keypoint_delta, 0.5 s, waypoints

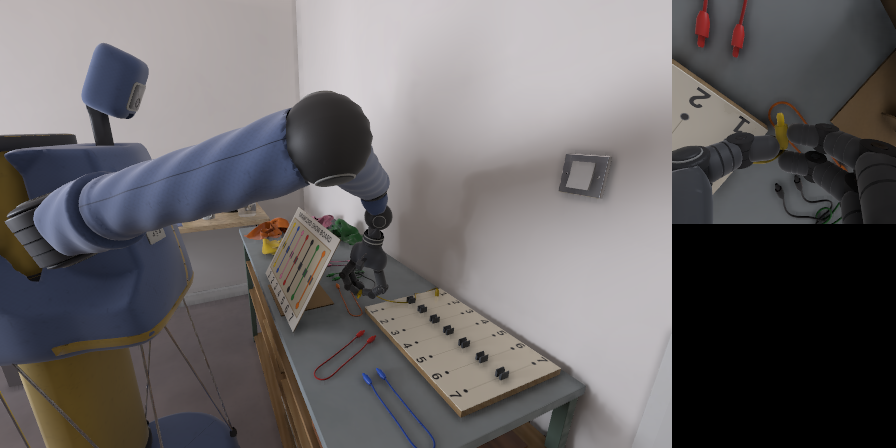R 71 492 878, -16 97 15, -85 -22 48, 2, tips 0 -16 158, 15 12 161, -15 5 160. Base. Camera 566, 0 29 96, 100 1 0

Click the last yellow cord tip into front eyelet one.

R524508517488480568491482547t500502499i500496498m500499499 B500500500
